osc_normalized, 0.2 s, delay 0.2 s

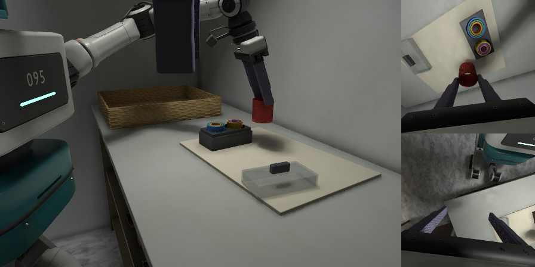R 399 -187 1084, 0 0 -100, 0 100 0, 128. L 575 338 936, 34 7 -94, -22 98 0, 57. Base. Camera 420 -449 1094, -2 95 -31, 100 2 -1

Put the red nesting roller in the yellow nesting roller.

[0.000, 0.000, 0.000, 0.000, 0.000, 0.000, -1.00, -0.144, 0.104, -0.022, 0.000, 0.000, 0.000, 0.18, 0.000, 0.000, 0.000]
